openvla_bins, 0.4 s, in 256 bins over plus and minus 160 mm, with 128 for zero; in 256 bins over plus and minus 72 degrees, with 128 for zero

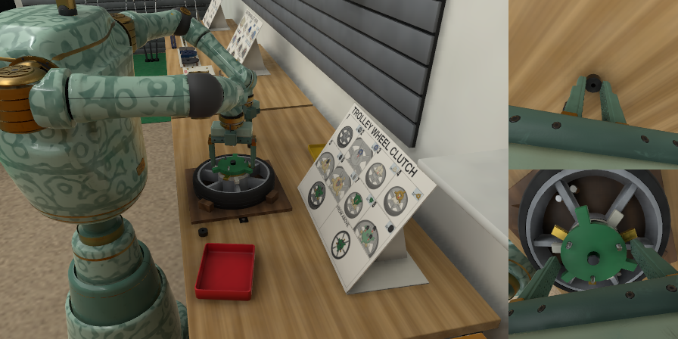R -61 -21 1195, 0 86 52, 100 3 -5, 103. L -32 -128 1514, 2 86 51, 71 -37 60, 22. Base. Camera 679, -1 -86 -51

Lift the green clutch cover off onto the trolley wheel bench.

128 128 128 128 128 128 239 128 128 128 128 128 128 74 128 128 128
